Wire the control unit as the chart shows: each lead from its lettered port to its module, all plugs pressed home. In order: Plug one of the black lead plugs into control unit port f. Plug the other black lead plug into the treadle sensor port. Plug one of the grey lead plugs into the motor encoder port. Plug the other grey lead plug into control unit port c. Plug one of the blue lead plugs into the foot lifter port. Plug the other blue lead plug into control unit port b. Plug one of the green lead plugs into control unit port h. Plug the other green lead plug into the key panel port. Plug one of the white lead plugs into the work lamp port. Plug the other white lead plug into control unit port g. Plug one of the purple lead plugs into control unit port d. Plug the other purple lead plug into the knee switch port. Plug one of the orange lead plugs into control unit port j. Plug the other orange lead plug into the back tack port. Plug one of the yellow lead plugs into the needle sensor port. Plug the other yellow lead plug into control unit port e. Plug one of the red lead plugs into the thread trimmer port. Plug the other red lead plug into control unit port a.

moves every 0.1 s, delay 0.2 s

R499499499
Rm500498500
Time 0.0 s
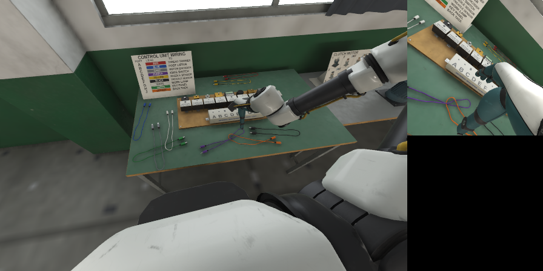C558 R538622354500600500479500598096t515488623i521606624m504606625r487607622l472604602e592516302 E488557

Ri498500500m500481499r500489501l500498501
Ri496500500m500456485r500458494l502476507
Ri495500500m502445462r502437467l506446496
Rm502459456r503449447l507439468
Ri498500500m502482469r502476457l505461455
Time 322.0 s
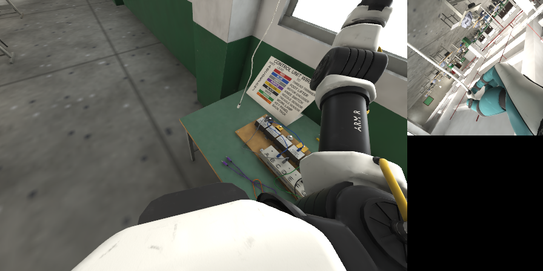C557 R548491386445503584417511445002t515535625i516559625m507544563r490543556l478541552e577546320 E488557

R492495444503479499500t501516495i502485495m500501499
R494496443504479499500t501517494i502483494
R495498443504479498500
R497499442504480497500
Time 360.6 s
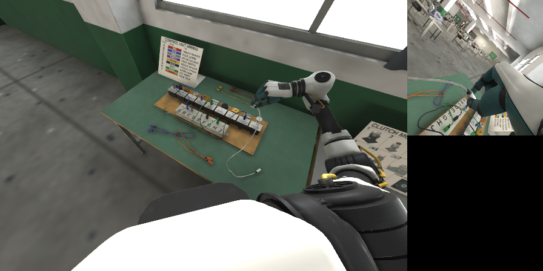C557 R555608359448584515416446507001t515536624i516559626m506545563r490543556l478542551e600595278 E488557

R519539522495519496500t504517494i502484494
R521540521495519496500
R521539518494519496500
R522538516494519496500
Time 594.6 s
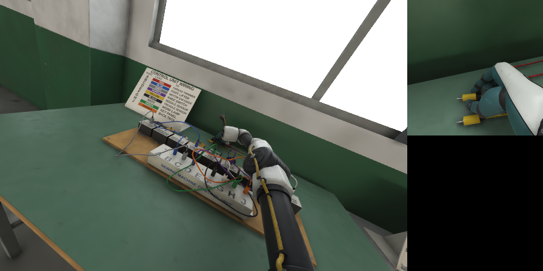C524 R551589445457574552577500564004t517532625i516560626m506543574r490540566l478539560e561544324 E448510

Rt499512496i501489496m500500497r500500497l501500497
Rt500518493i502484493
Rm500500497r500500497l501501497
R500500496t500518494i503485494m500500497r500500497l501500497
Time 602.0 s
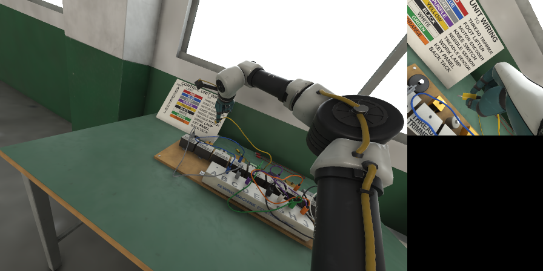C524 R534543399527595517513479597002t517534625i516559626m507545564r490543557l478542552e566501301 E448510

R515508476500496484500
R516507476500496483500t500509497i501491497
R512506479500496483500t500511496i501490496
R506505484501496482500t501512496i502488496m500500499r500500499l500500499
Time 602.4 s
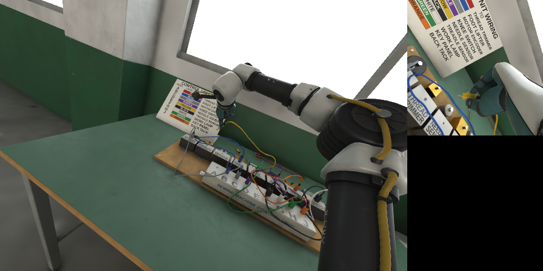C524 R539546391544588519503477597002t517534625i516559626m507545564r490543557l478542552e573501298 E448510

R501507488501497482500t500514495i502487495
R499511490501497483500t500509498i501492498
R498518492501498486500t500508498i501493498
R498523494501498490500l500500501
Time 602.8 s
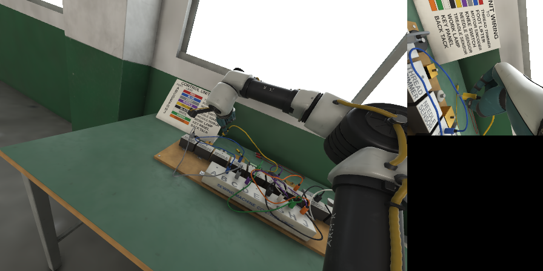C524 R542549385563574523493477597002t517535624i516558625m507545563r490543556l478542551e572500298 E448510

R499523495501499494500m500500501r500500501
R500519497
R500509498500500499500
hold
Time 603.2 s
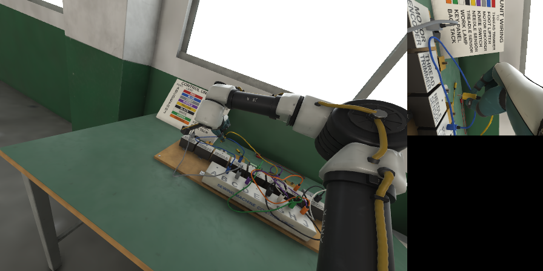C524 R542558383571565525487477596002t517535625i516559626m507545563r490543557l478542552e570502301 E448510

R500498498
hold
hold
hold
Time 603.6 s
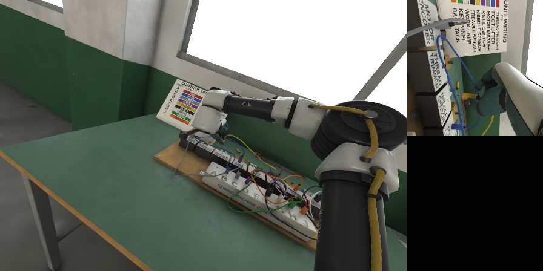C524 R542560383572565525487477597002t517535625i516559626m507545564r490543557l478542552e569502301 E448510

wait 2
R501498499
R505500501499500499500
R511503503497500498500
R515505505496500497500
R515506505496500497500
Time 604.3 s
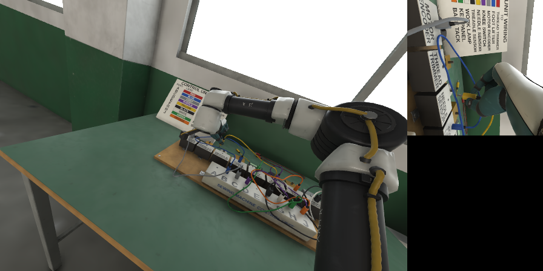C524 R544561384573565524487479597002t517535625i516559626m507545564r490543557l478542552e571504302 E448510

R512507504497500497500
R509507503498500498500
R506507501
R504506500499500499500
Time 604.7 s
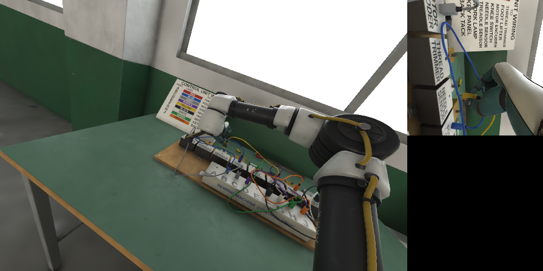C524 R548564386575563521486484598002t517535625i516559626m507545564r490543557l478542552e575509304 E448510

R502506499
R500506499
R500504498
R500501498
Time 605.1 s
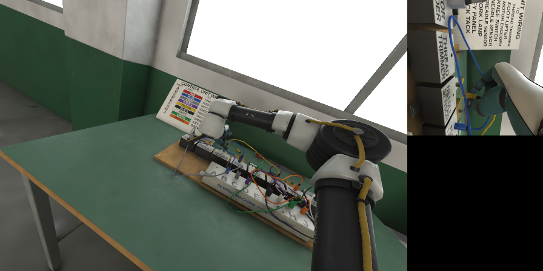C524 R550567387575563520486485598002t517535625i516559626m507545564r490543557l478542552e575511305 E448510

R500500498
hold
R500499499
hold
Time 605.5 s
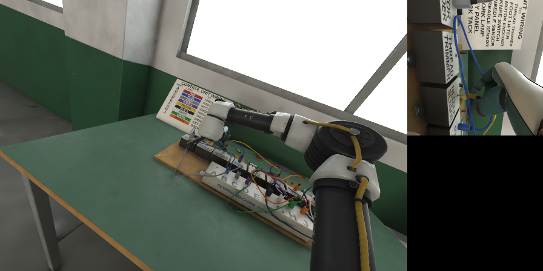C524 R550568386575563520486485598002t517535625i516559626m507545564r490543557l478542552e575511306 E448510

hold
hold
R500499498
R500501498
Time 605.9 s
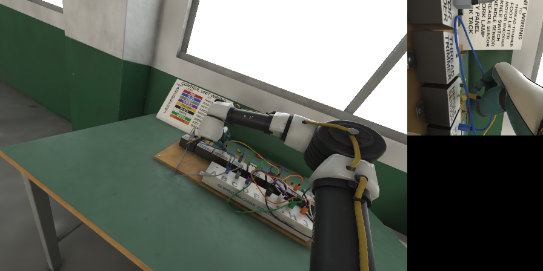C524 R550569387575563520486485598002t516535625i516559626m507545564r490543557l478542552e575511306 E448510

R501502498
R501503498t500509497i502490497l501500500
R501503499t500511496i502489496r500500499
R500503499t501512496i502487496m500500499l501500499
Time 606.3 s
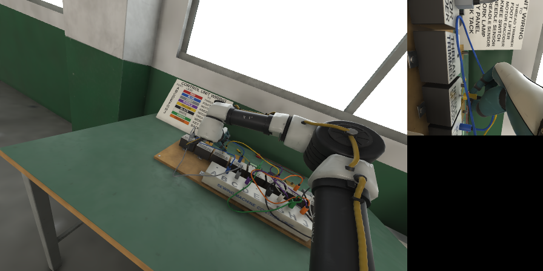C524 R550570386575563520486485598001t515536624i516559626m507545564r490543557l478542552e575512306 E448510

R500503499t502513496i502486495l500500499
Rt503515495i503484494r500501499
Rt504516495i503483494
hold
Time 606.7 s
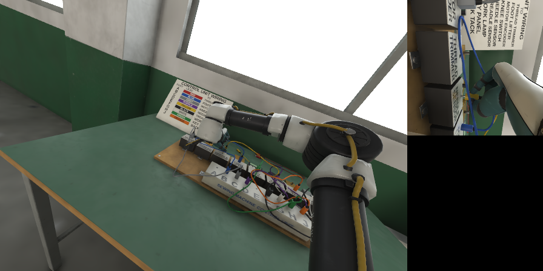C524 R550570387575562520486485598000t512537624i516559626m507545563r490543556l478542551e575512307 E448510

hold
R500502497i503482493
R499503497
R499503497
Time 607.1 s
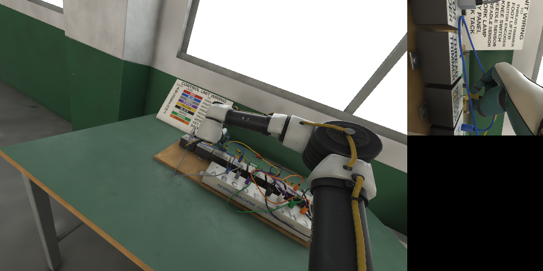C524 R549570387575562520486485598000t512537624i516559626m507545563r490543556l478542551e575512307 E448510

R500504498
hold
R501503498
hold
R501503498
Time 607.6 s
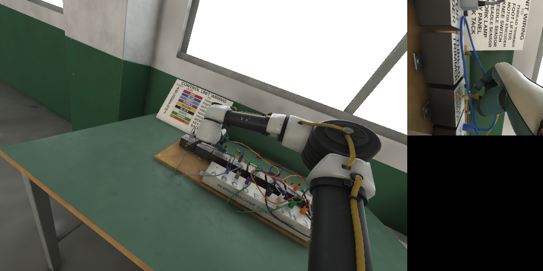C524 R549571386576562520486485598000t512537624i516558626m507545563r490543556l478542551e574512307 E448510

hold
hold
R501500499t505513495i502484494m500500501r500500501l500500501
R500499499t504504498i501493497m500500502r500499502
R500498499t504495500i500503499m499499506r500499505l500499504
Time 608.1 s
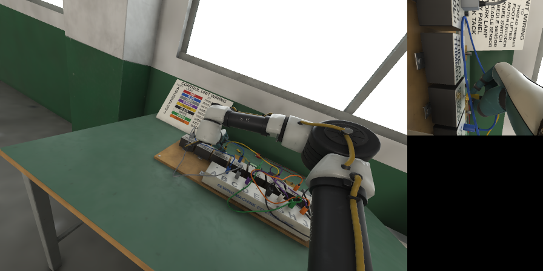C524 R549571386576562520486485598000t512537624i516558626m507545563r490543556l478542551e574512307 E448510

Rt503492501i499507500m499499510r500498505l501498505
R501498498t503492501i499508500
R501496498r500500502
R501491498502500501500t500498500i499501500m500500502r500500502l500500502
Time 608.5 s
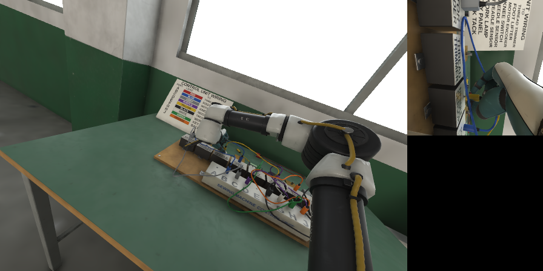C524 R549571386575563520486485598009t515530624i515564625m506543572r490541561l478540556e574511306 E448510

R501486498503500501500m500500501
R502484498503500501500i500499500r500500502l500500502
R502484499503500501500r500500502
R502489499
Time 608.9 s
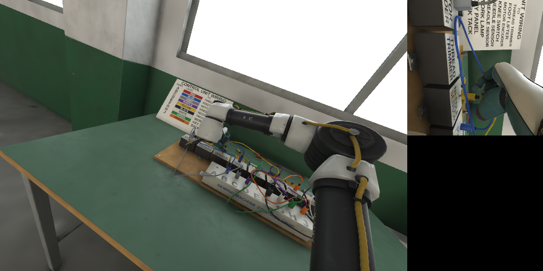C524 R549567386575563522486482597011t515528624i515566625m506543574r490541564l478540558e576511305 E448510

Rr500499501
Rr500499501l501499501
hold
hold
R501499499t500505500i500496500
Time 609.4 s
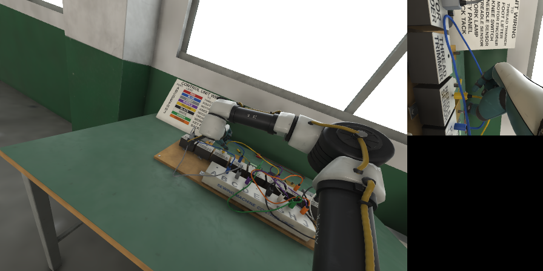C524 R550565386574563523487481597011t515528624i515565625m506543574r490540566l479539560e577511304 E448510

R502500500
R502501501i500496500
Rt500504500i500496500
R501498499t500504500i501496500
Rt500504500i501496500
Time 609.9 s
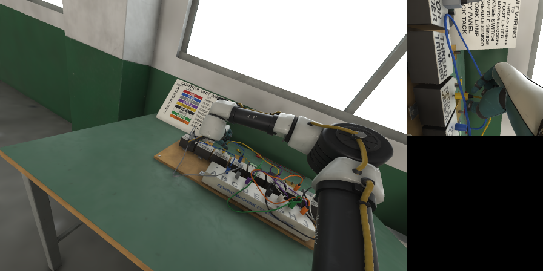C524 R550566387574563523487481597005t515533624i515561625m506543574r490540566l479539560e577512305 E448510

Rt500505500i501496500
Rt500505500i500496500
Rt500505500i500496500
R500501498t500504499i500497499
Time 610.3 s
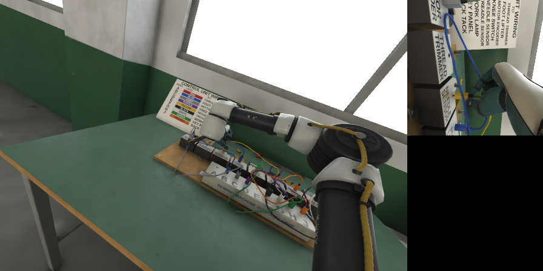C524 R550566387574563523487481597000t515537625i516557626m506543574r490540566l479539560e578512305 E448510

R500504498t501513496i502488496m500500498r500500498l500501498
R500507498t502520492i503481492m500500497r500500497l500500497
R500508498t504523490i504477490m500500497l501500497
R500509499m500500497r500500497l501500497
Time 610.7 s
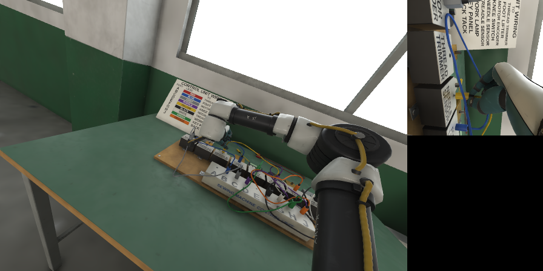C524 R550567387574563523487480597000t513539624i516556626m506543573r490540565l479539559e577512305 E448510

R500510499m500500497r500500497
R501511498i504476490m500500497l500500498
R501513498t507520492m500500497r500500497l500500498
R501513498
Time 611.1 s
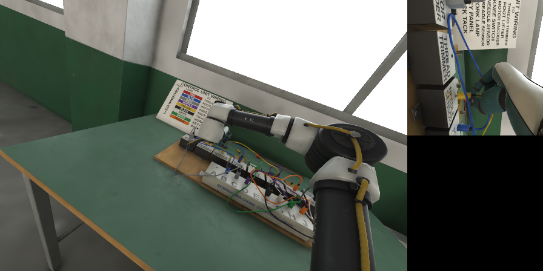C524 R550568388575562524486479597000t510542623i516557626m506544569r490540561l479539555e577513307 E448510

R501513499m500500497r500501497l500501498
R501514499498500501500
Ri505474489m500500497l500501498
Rm500500497r499501499l500501499
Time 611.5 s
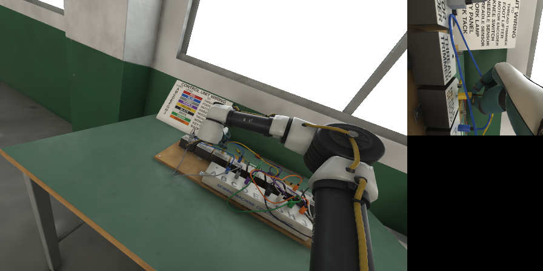C524 R550568388575562524486478597000t509543623i516558627m506544566r491541558l479540553e576513308 E448510

hold
Rm500501498r499501499l500501499
hold
hold
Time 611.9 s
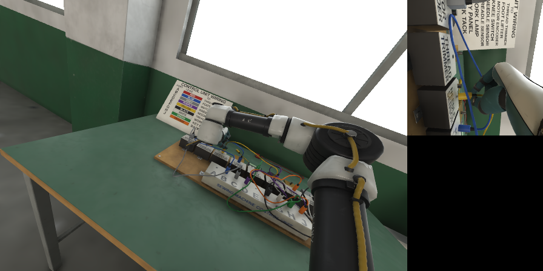C524 R550568388575561525486477596000t509543623i516558627m506545562r490542556l478542551e576512308 E448510

R502514498r500501499
R502515499
hold
R501516500
R502516501
R503516500
hold
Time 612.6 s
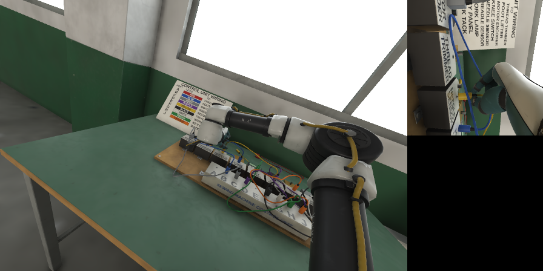C524 R550568389575561525487477596000t509543623i516558626m506545562r490543556l478542551e575512308 E448510

R504516499
R503517498
R503517497
R502516497
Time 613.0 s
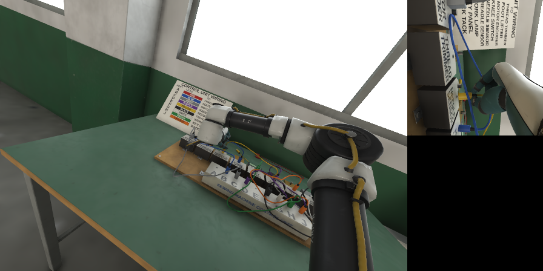C524 R550568388575561525486477596000t509543623i516558627m506545562r490543556l478542551e577513308 E448510

R501516497
R500517497
hold
R500516498
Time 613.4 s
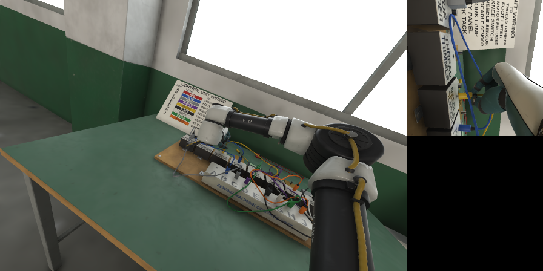C524 R550568388575561525486477596000t509544622i515559627m506545562r490543556l478542551e576513308 E448510

R500516499
R500517500
R501517500
R502516500
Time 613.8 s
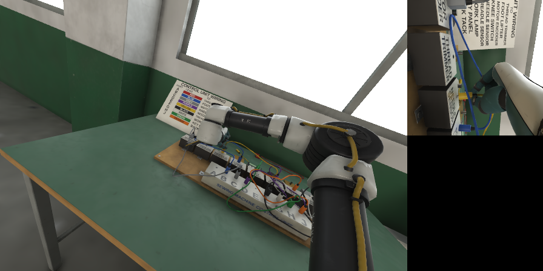C524 R549568388575561525487477596000t508544622i515559627m506545562r490543556l478542551e575512308 E448510

R503516499
hold
hold
R502508499t508517493i505474489
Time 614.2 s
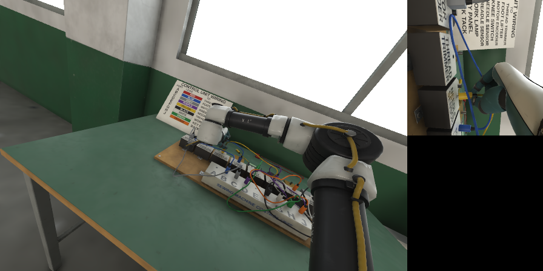C524 R550568388575561525487477596000t508544622i515559627m506545562r490543556l478542551e576513308 E448510

R502501499t508510496i504481492m500500502r500499502l500499501
R502500500t506495500i501496497m500499507r500499504l501499503
R501500499t505486501i499507499m500500507r500498508l501498507
R500500497t505486501i498510500m500499509r500499505l501499505
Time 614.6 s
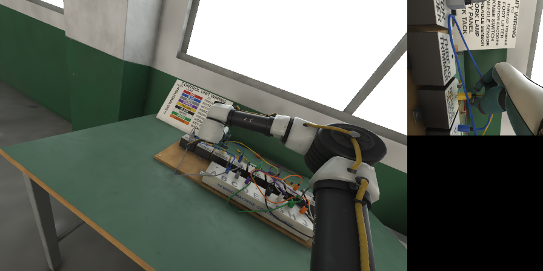C524 R550567387575562524487479597000t510540623i517557625m506545565r490542557l478541552e577512306 E448510

R500499497t506486502i498511501
R500497497t504492501i499505500r500500502l500500502
R498496497t501499500i500501500
R497496497t499502500r500500502l500500502
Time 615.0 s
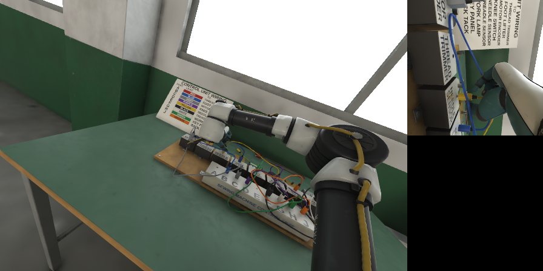C524 R550567386574563523487480597016t516525625i515567625m506544574r490540564l479540558e577512305 E448510

R497497498r500500502
hold
R500498499
hold
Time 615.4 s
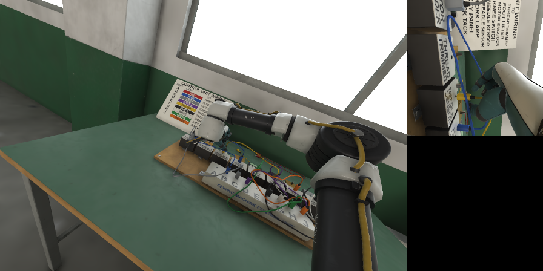C524 R549567386574563523487480597013t515527624i515567625m506544574r490540566l478540559e576511305 E448510

Rl500499501
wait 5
R505498499506500501500t500505500i500495500
R508497500510500503500
R506498500508500503500t500505500i500495500
R502498499504500501500t500505500i501495500
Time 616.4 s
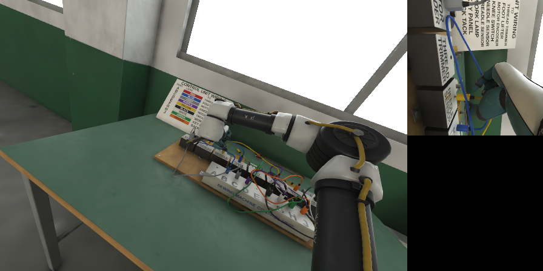C524 R550566387574562526487475596010t515529625i515564626m506544574r490540566l478539560e580514305 E448510

Rt500500499i501495500
Rt500499500i501494500
R501498499i500495500
Ri500495500
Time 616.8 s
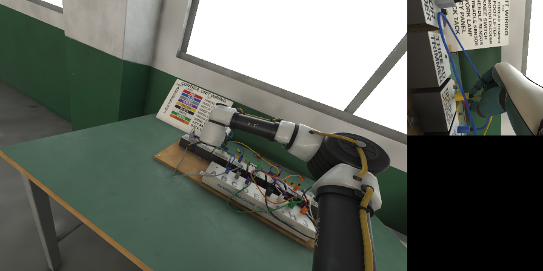C524 R551566387573562530487470595004t515532624i516557626m506544574r490540566l478539560e581516305 E448510

Ri500494500
Rt500506498i501495498
Rt501515496i502487495m500500498r500500498l501501498
Rt501516496i502488495m500500497r500500497l501501497
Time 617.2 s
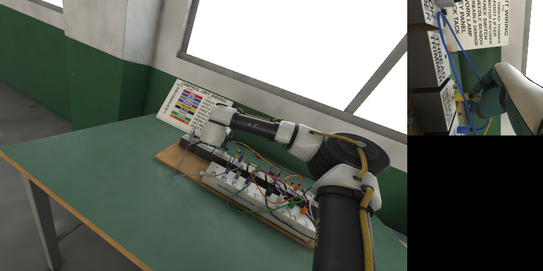C524 R551566387573562529487470595002t515531625i517552626m506544574r490540566l478539560e581516305 E448510

Rt502517496i502488495m500500497
Rt503518495i502488495m500500497r500500497l501500497
R500501498t504521494i503484493m500500497r500500497
R500504498t504523492i502482491m500500497l500500498
